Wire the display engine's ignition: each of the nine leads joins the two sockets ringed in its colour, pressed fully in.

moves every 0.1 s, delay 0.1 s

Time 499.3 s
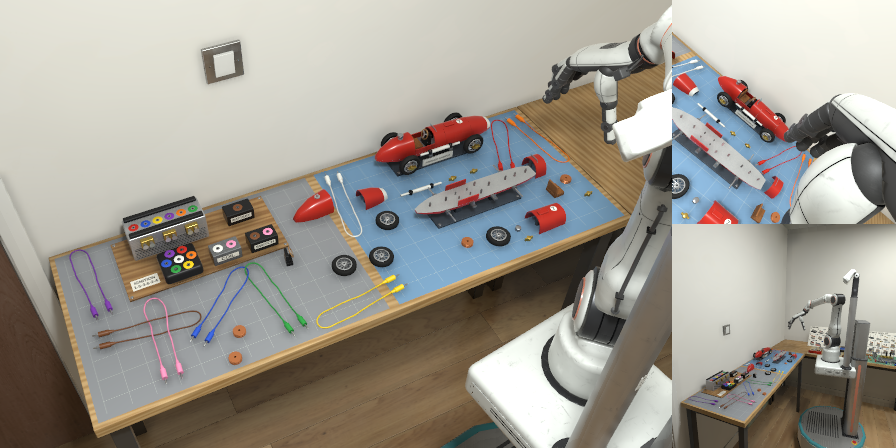C546 R624731548501600501446500584136t521485675i530648677m506649678r482650673l460647646e612653427

hold
Ri499500500m500498500
Ri497500500m500473498r500485502l500497502
Ri494500500m501437479r501441491l502469509
Ri493500499m502422446r502416458l509424494
Rm503443439r503428424l511413455
Rm502476456r501466433l506444432
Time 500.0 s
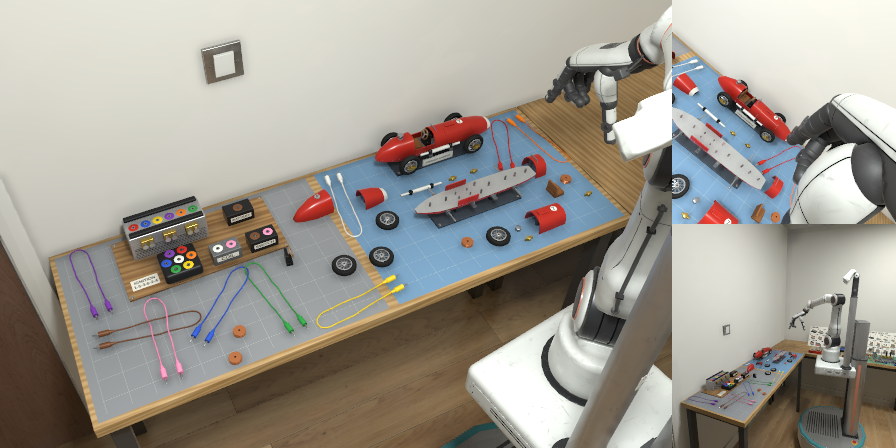C546 R624731548501600501446500584100t521484675i523644678m507567629r484563631l468571639e612653427

Rr501494464l502483451
Rm500498491l501501480
Ri499501500m500500493r501501497l501501493
R500498500t500506501i499496500l501501495
R500497500t500511501i500490500l500501496
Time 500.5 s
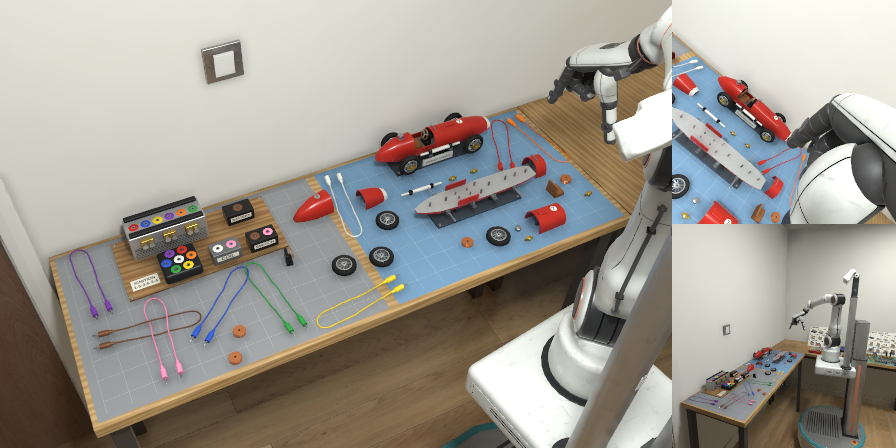C546 R624731548500600501446500584095t521486676i521643678m509562606r486557594l470555586e612653427

R500497499t500513501i500488500
Rt500513500i500489500
R500499500t500512500i500488500
Rt500513500i500488500
Rt500513500i500489500
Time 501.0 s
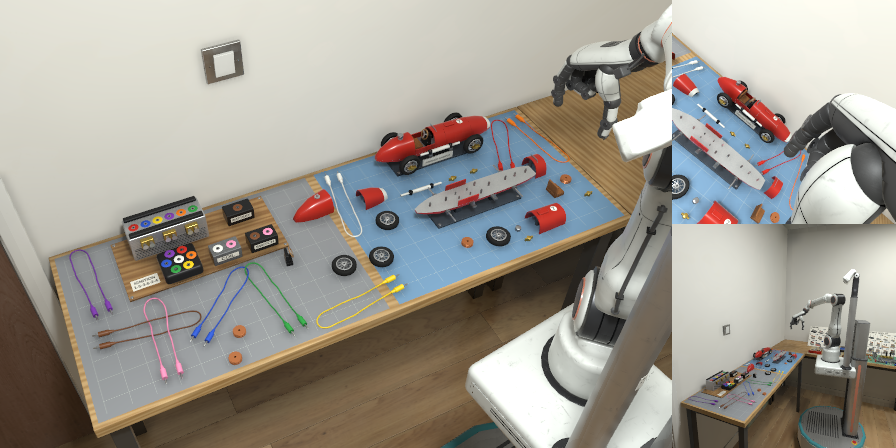C546 R624731548500600501446500584062t522508677i521620678m509562606r486557594l469555585e612653427

R500497499t500512500i500488495
R500491499t500510499i500488489e500492500
R500483500t500509494i501488482e500483500
R500478500t500510486i502489483e500479500
R500476500t500509485i502490490e500479500
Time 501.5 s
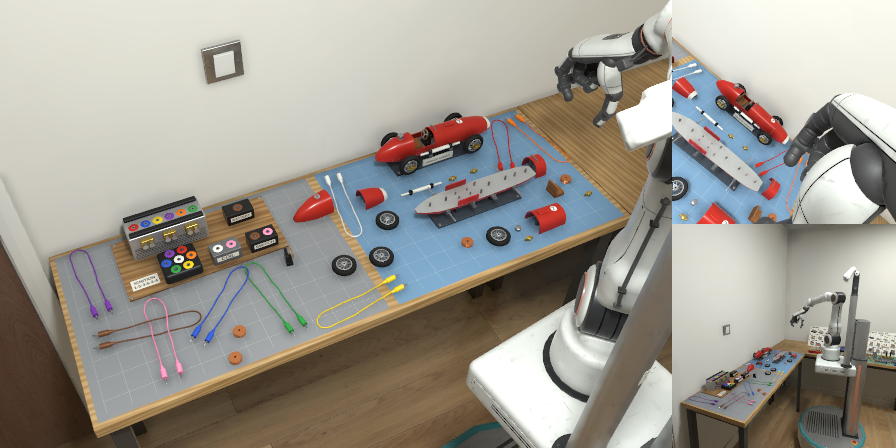C546 R624724548500600501446500584036t522524671i523602660m509562606r486557594l469555585e612647426

R500477500t500503491i502490496e500479500
R500483499t501506490i501494499e500480500
R499492499t502510493i501495500e500487500
Rt502511494i500495500
R500500500t501509498
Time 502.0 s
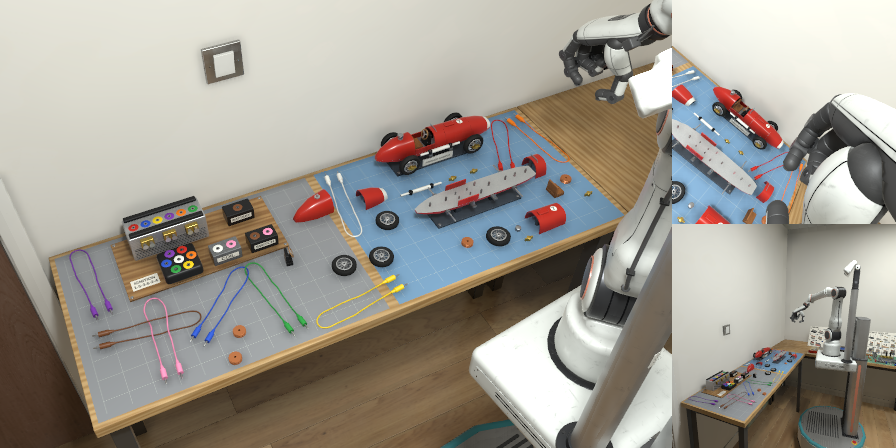C546 R624717548501600501446500584016t524539654i525591657m509562605r486557594l469555585e612639426

Ri500497500
Rt500502500
hold
Rt500502501
Rt501500500i500497499
Ri500499500
R501500500t500502499i500497499
R502501500500501499500t500502500i500501500
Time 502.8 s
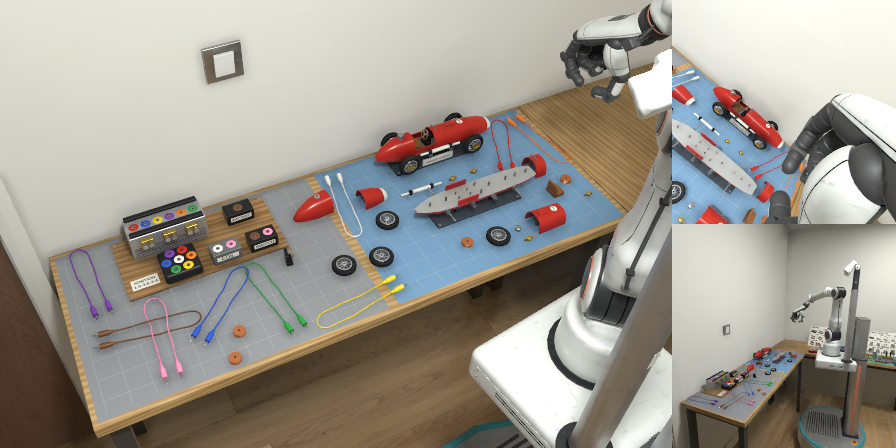C546 R624717548500600501446500584011t525542654i525588657m509562605r486557594l469555585e612639427

R502503500499503499500i500500499
R503503500499503498500i500501500
R505504501499503497500
R506504501499504497500
R506505501499505497500
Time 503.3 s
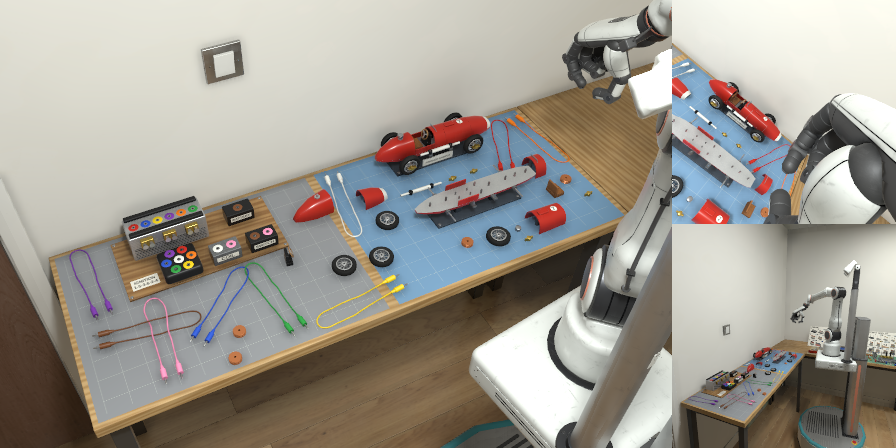C546 R626719549504600499451503587010t524544655i525589656m509562605r486557594l469555585e612639427

R507505502499506496500
R508505503499507496500
R509506503499507496500
R510506504500507495500
R510505505501508495500
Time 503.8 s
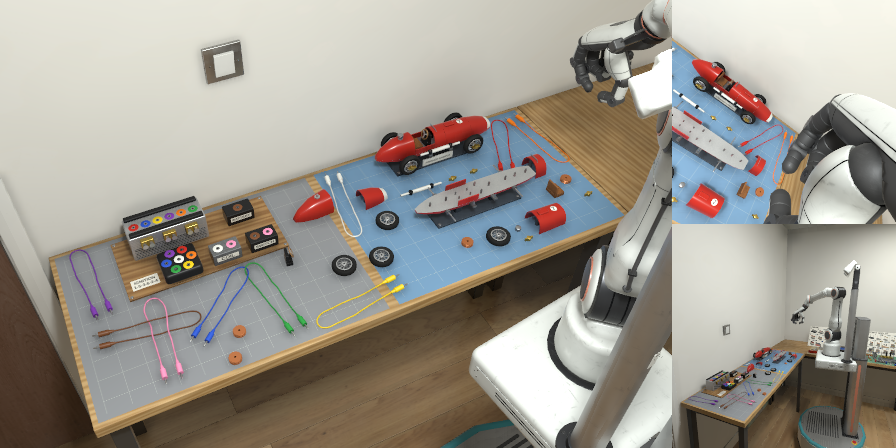C546 R631722550510599496463508592010t524544655i525589656m509562605r486557594l469555585e612639427

R510503506502508495500
R511503508502508494500
R510502509503508494500
R509501511504508494500
R509499511506508494500
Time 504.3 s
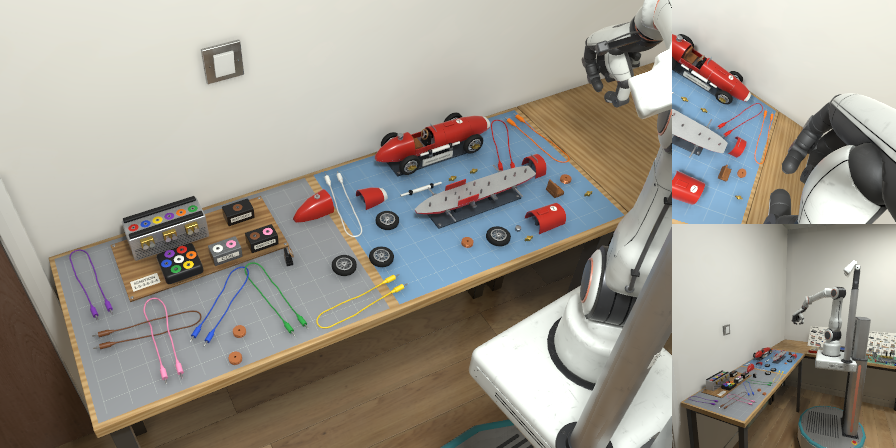C546 R638724555519598497479507597010t524544655i525589656m509562605r486557594l469555585e612639428

R508498513507508495500
R506497515508508495500
R504495516509506496500
R501493517510505497500
R499491519511505497500
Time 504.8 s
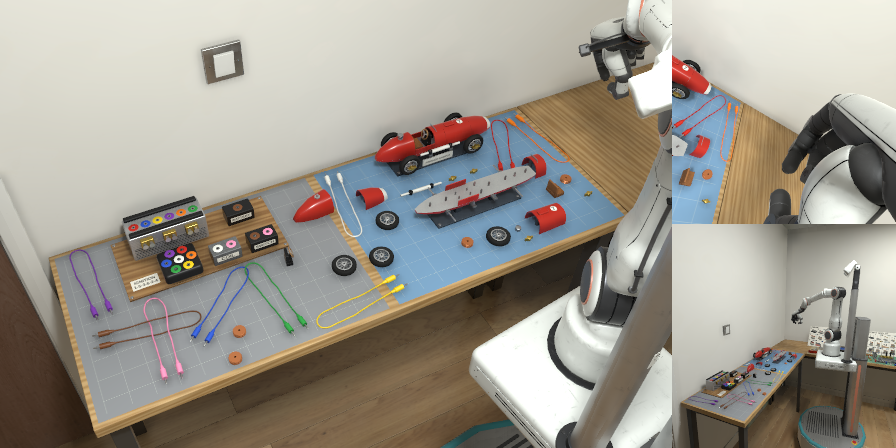C546 R641722564526596507493495600010t524544655i525589657m509562605r486557594l469555585e613639428

R495491520511504498500
R491490520512502499500
R487489520512501500500
R482488520513499501500
R478487520513497503500
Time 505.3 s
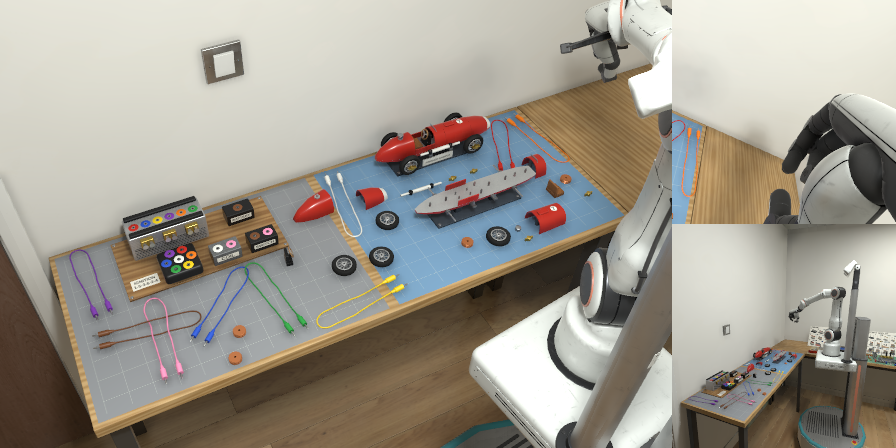C546 R637717576528593525498474597010t524544655i525589657m509562605r486557594l469555585e613639428

R474487519512496505500
R469488518512495505500
R463489516511493506500
R457490514510490507500
R454490512508489508500
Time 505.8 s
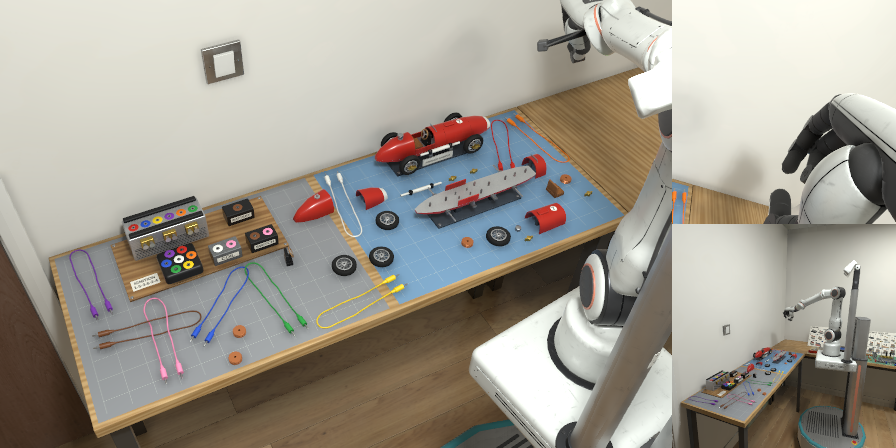C546 R619710587516587547491454589010t524545655i525589657m509562605r486557594l469555585e613639429

R448492511507487509500
R442494509505485509500
R436497506502483508500
R430499504501482507500
R426502501500480506500
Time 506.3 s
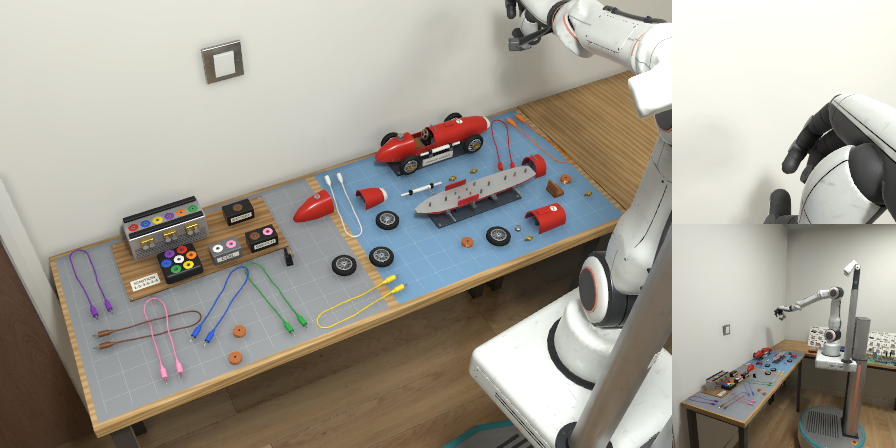C546 R585706592490583555476445580010t524545655i525589657m509562605r486557594l469555585e613639436

R421505498498478504500
R420509495496478502500
R419512492495478501500
R424515488495479499500
R428518485495480497500
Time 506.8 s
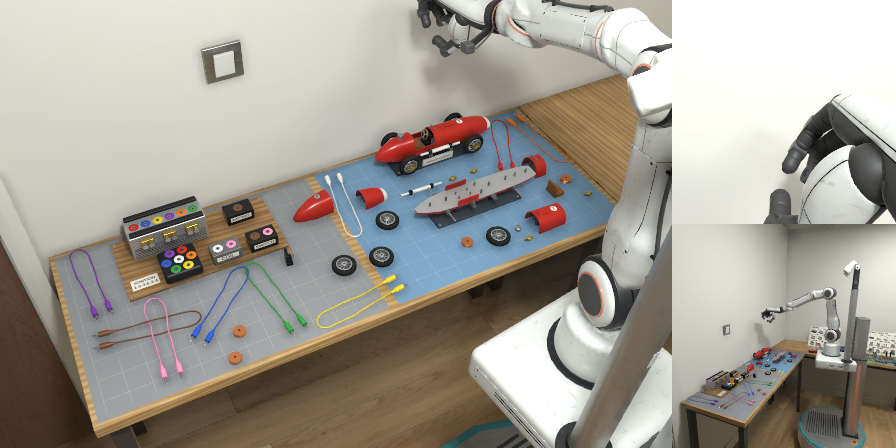C546 R541712589469586540447450568010t524545655i525589657m509562605r486557594l469555585e608641451

R434520482495481497500
R440522480495483496500
R446523479495484495500
R451523478495485495500
R456524478495487494500
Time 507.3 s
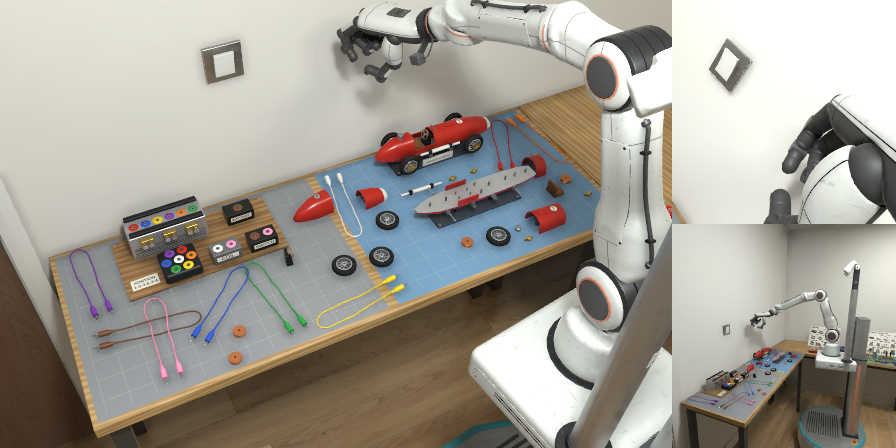C546 R506726577469593520422464551010t524545655i525589657m509562605r486557594l469555585e597647465

R460524477495488494500
R465524477496489494500
R469523478497490493500
R472522479497492493500
R477521480497493493500
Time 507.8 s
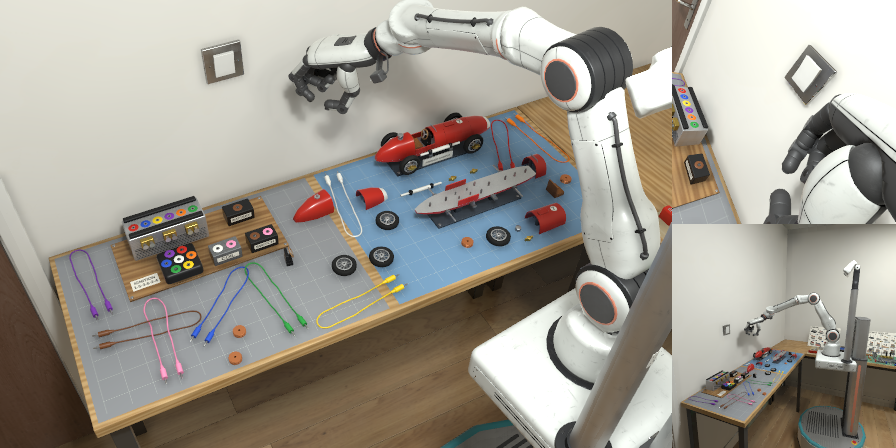C546 R485741563482598505408481535010t524545655i525589657m509562605r486557594l469555585e586654472

R480520482498493494500
R483517484498494494500
R486515485499495494500
R488514487499496495500
R490512489499497496500
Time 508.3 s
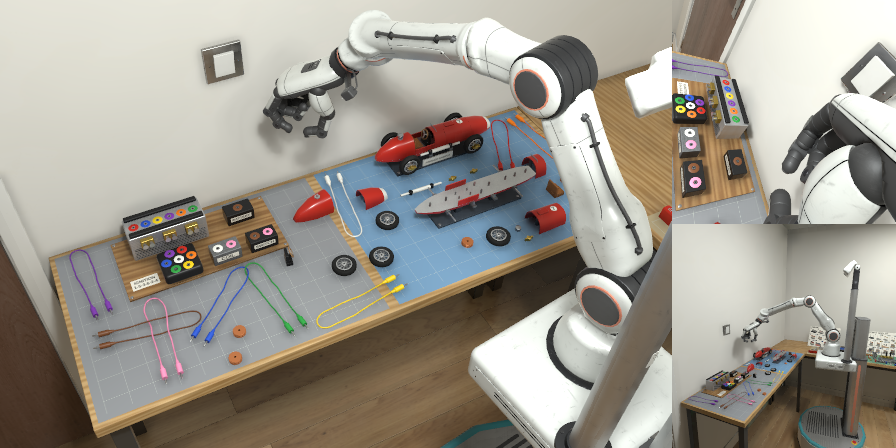C546 R477750555493600501404493526010t524545655i525589657m509562605r486557594l469555585e577659475

R492510491500497497500
R495507492500498497500
R497505494500499498500
R498503496500499499500
hold
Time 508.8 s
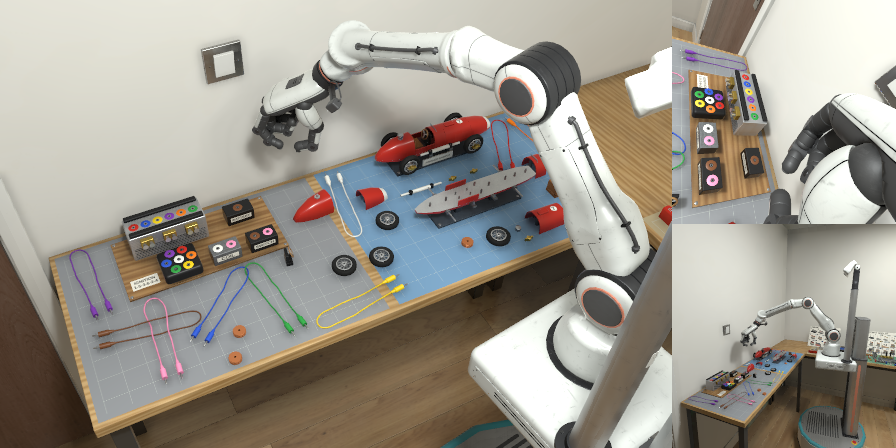C546 R473756550500600500402500521010t524545655i525589657m509562605r486557594l469555585e574661475

hold
R501499500500500500500
hold
R502499498
R504499494
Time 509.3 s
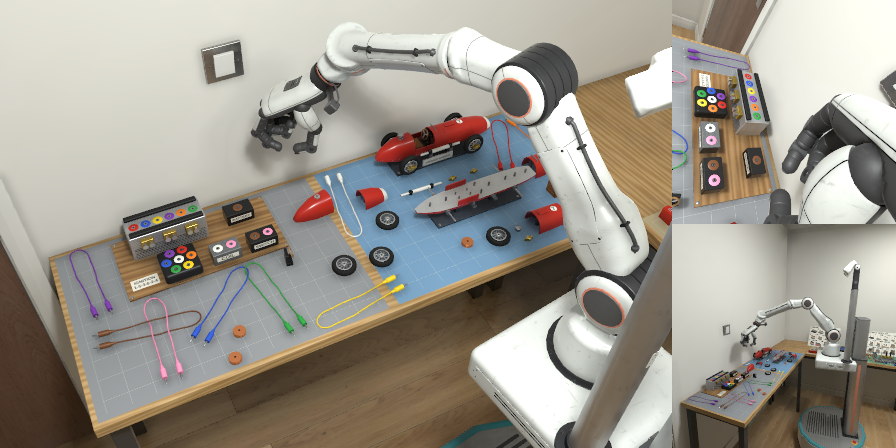C546 R473756550500600500402500521010t524545655i525589657m509562605r486557594l469555585e574661475

R506498489
R509498482
R512498478
R512499479
R509499484
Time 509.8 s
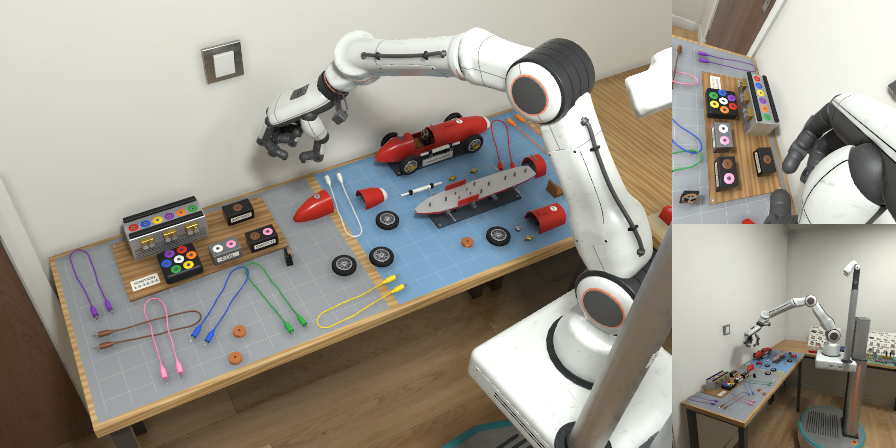C546 R478756541499600500402499522010t524545655i525589657m509562605r486557594l469555585e578655469

R505500491
hold
R501499500
hold
hold
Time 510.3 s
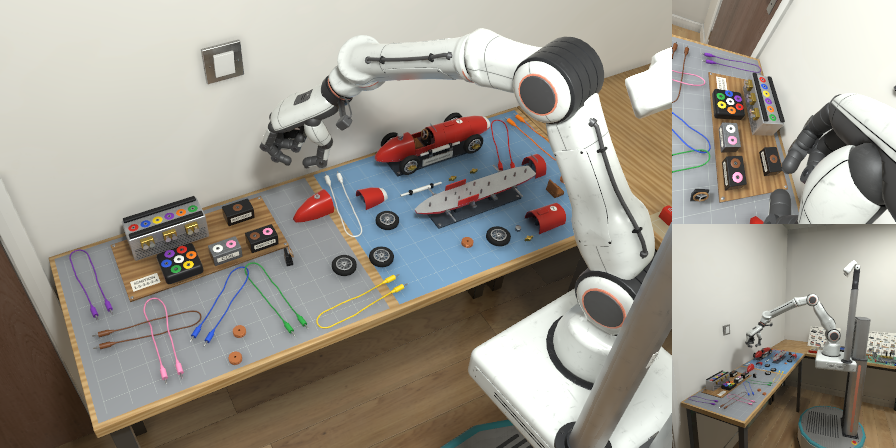C546 R479756539500600500402500521010t524545655i525589657m509562605r486557594l469555585e579654468

hold
R502498500
R503498499
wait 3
B501503500
B504510500
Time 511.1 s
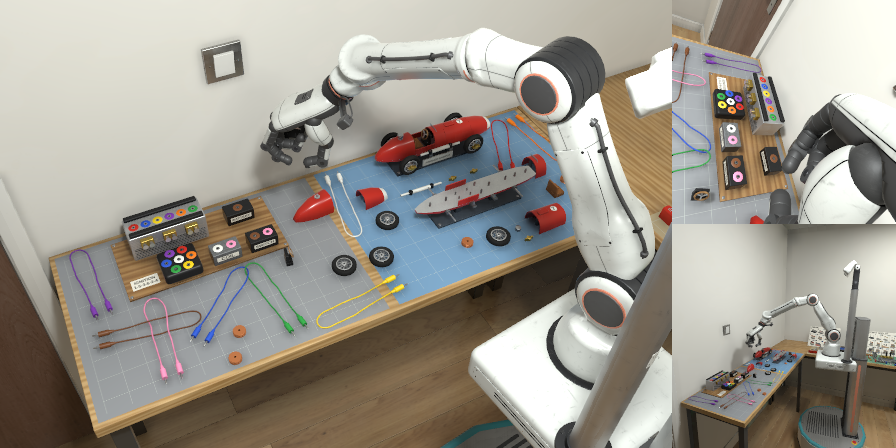C546 R479756539500600500402500521010t524545655i525589657m509562605r486557594l469555585e579654467

B507521500
B511532500
B514541499
R499499499 B516548499
B518553500
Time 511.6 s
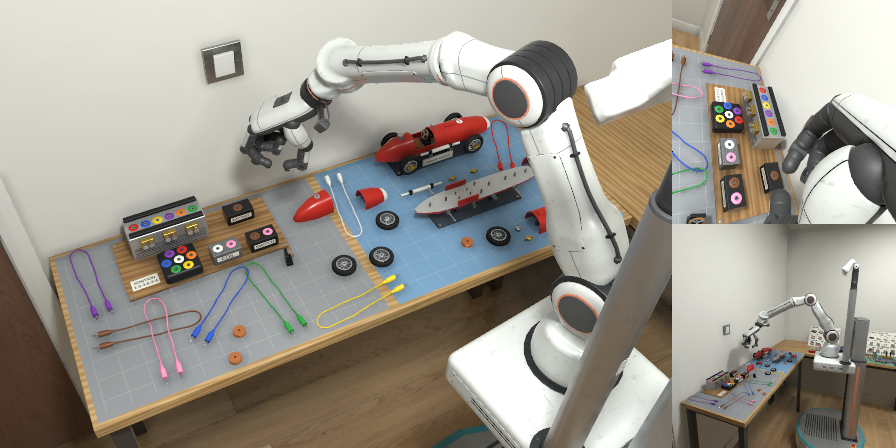C546 R463756535500600500402500522010t524545655i525589657m509562605r486557594l469555585e560654463

B520558500
B521561499
B521561499
B521561500
B520558500
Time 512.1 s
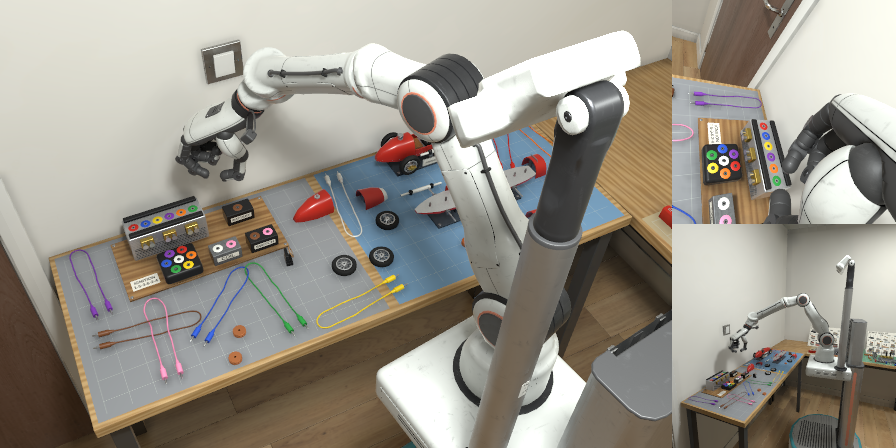C546 R429756527500600500402500522010t524545655i525589657m509562605r486557594l469555585e526654454

B519555499
B516548499
B513540500
B511532500
B508521500
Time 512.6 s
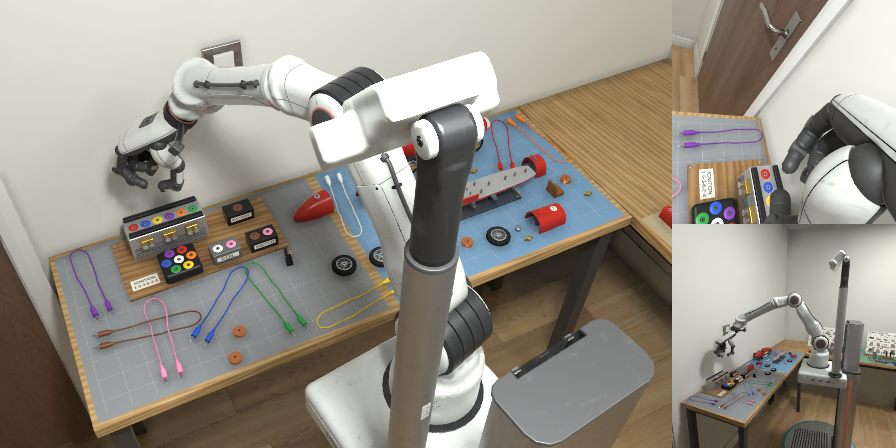C546 R402756520500600500402500522010t524545655i525589657m509562605r486557594l469555585e501654448

B504511500
hold
hold
hold
hold
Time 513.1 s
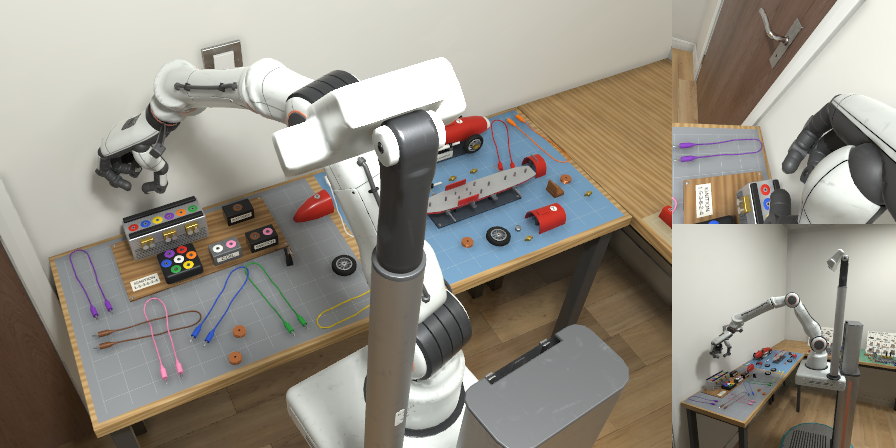C546 R398755520500600500402500522010t524544655i525589657m509562605r486557594l469555585e498654448

hold
hold
hold
R495506495496496500500
R488515490493492499500
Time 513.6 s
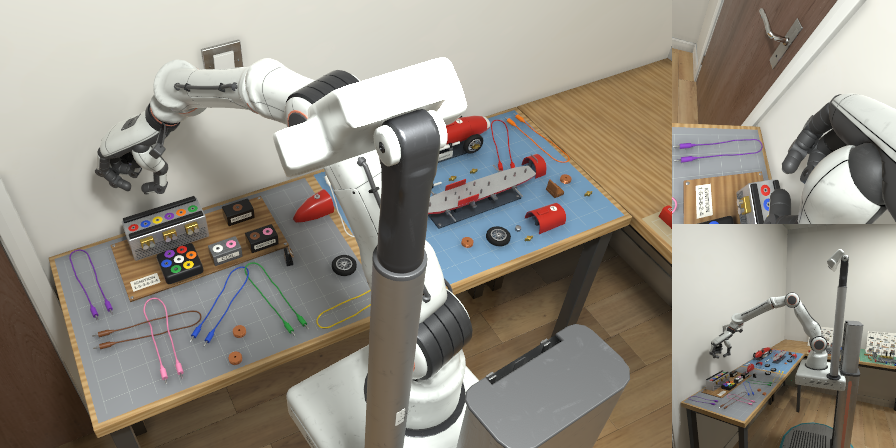C546 R397757518500600498402500519010t524544655i525589657m509562605r486557594l469555585e497655449

R482530486490490499500
R480540483489489499500
R480545483489489499500
R481546483489489500500
R482549485490489501500
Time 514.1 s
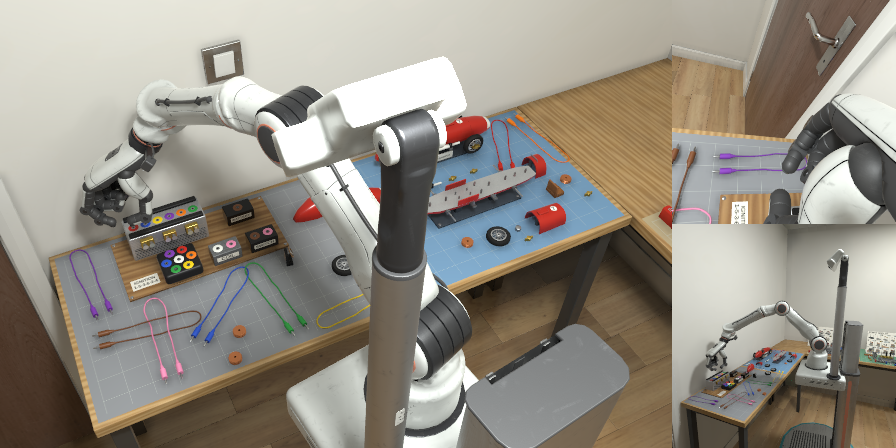C546 R385781508507597478400506496010t524545655i525589657m509562605r486557594l469555585e482673461

R485550487490490501500
R487552489490491502500
R490551492491492503500
R495541495493494503500
R499531498495496503500
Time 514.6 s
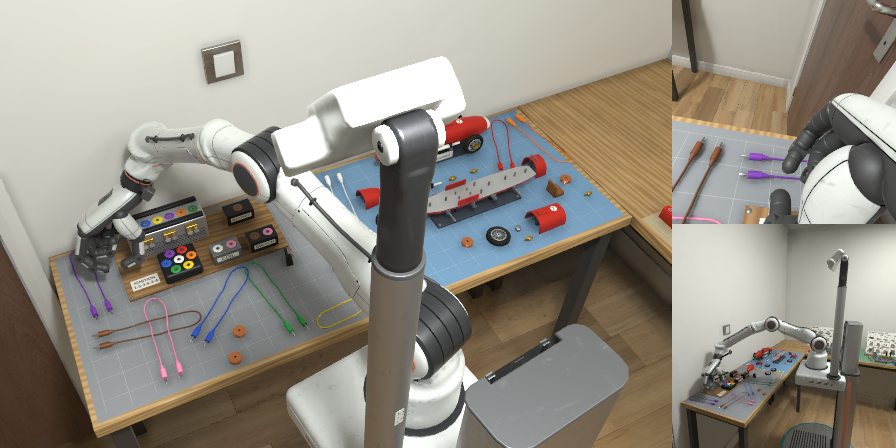C546 R380805503509593465402502480010t524544655i525589657m509562605r486557594l469555585e472701471

R501515499498498503500
hold
R501498500
hold
R501500499500500500500
R502500492500499500500
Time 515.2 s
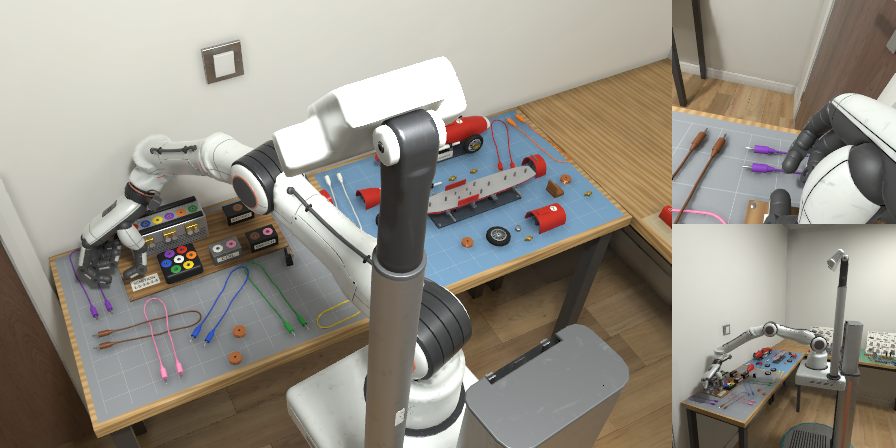C546 R379809503508593464402500478010t524545655i525589657m509562605r486557594l469555585e471705473

R504501483500498500500
R506506472500494500500
R507511467500490500500
R505514474500492500500
R504513486
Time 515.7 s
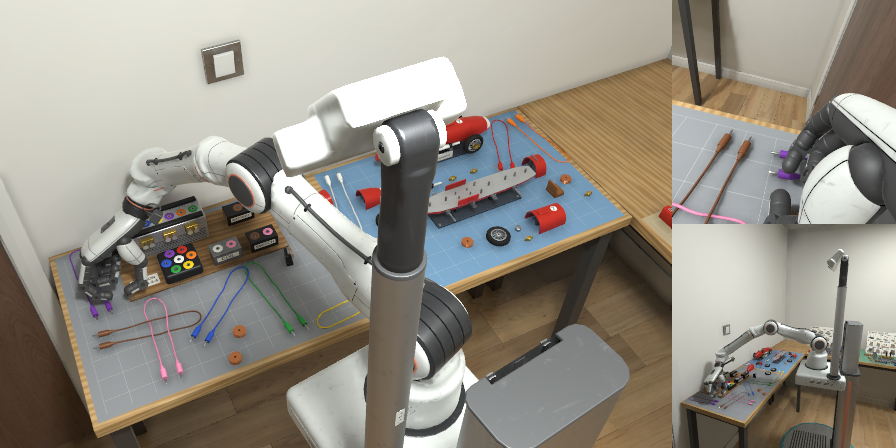C546 R382813491512593465405500468010t524545655i525589657m509562605r486557594l469555585e469702469

R503510495
R501507499
R499503503
R498500507
R496499509i500499500
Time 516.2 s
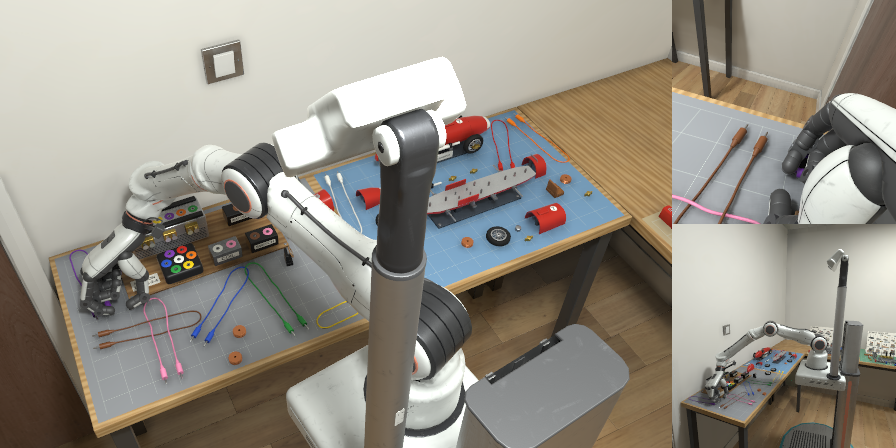C546 R381817490512593465406500467010t524545655i525589656m509562605r486557594l469555585e468705470

R496499509
R496500509
R496499509
R499496505
R499492502i499500501
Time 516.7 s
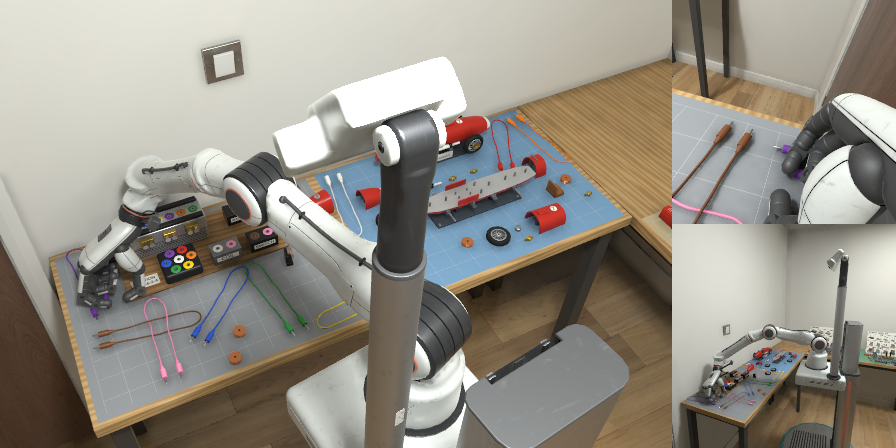C546 R379817494512593465406500467009t524545655i525588656m509562605r486557594l469555585e468711471

R492491504
R484493507
R482499508i500500499
R483504508
R490504505
